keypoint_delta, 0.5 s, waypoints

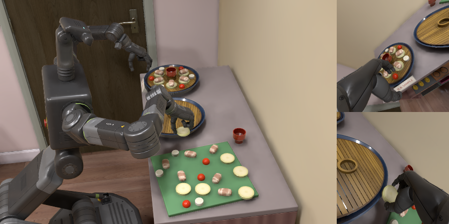R 12 988 1262, -1 100 0, 94 1 34, 34, tips 15 12 125, 15 78 126, 6 44 73, -10 40 65, -21 39 58. L -189 945 1715, 0 100 0, -100 0 -5, 62, tips 15 -8 124, 24 -85 126, 6 -86 126, -10 -40 66, -22 -39 60. Base. Camera 1063, -3 58 81, 100 5 0

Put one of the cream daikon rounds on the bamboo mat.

R490519583505500503497500500t500502500i500498500m500500499l500500500 L500501501496499500505499500t500501500i500500500m500500500r500500500l500500500 B500500500
